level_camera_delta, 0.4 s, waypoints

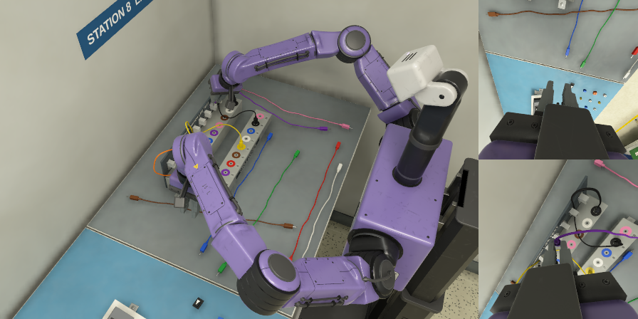R -78 961 1084, -35 87 34, 91 23 34, 11. L -126 917 610, -11 99 -7, 91 7 -40, 21. Base. Camera 1149, 0 76 65, 100 0 0

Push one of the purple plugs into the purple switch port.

R497548448527473485489 L500500500 B500500500
